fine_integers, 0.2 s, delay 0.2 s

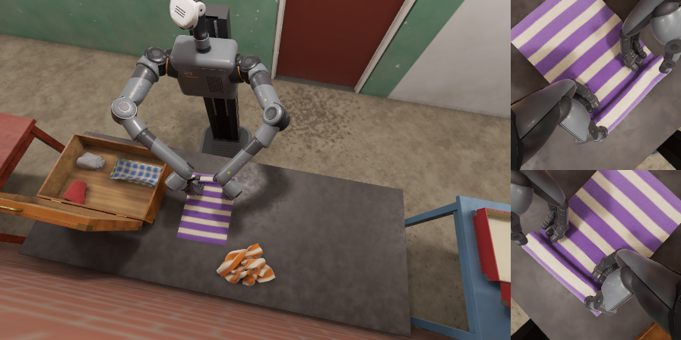R 517 -13 808, -76 10 -64, 65 17 -74, 38, tips 17 20 123, 26 74 125, 6 73 124, -15 73 121. L 522 138 810, -77 -4 -64, -63 25 74, 38, tips 17 -19 123, 26 -74 124, 6 -74 124, -15 -72 121. Base. Camera 930 286 1999, -39 -1 -92, -9 100 3
51737,-1328,80840,-15462,-17596,6096,3755,1686,1958,12339,2599,7397,12473,560,7329,12448,-1494,7324,12068,52167,13844,81034,14583,-18481,-6382,3836,1704,-1910,12343,2602,-7417,12431,560,-7375,12405,-1486,-7240,12067,0,0,0

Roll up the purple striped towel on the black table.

52132,-1467,82325,-16174,-18663,5621,3601,1686,1990,12350,2605,7343,12475,560,7301,12448,-1449,7374,12058,52578,13865,82499,15144,-19680,-5848,3591,1701,-2087,12336,2619,-7369,12439,560,-7345,12409,-1537,-7311,12061,0,1,-2
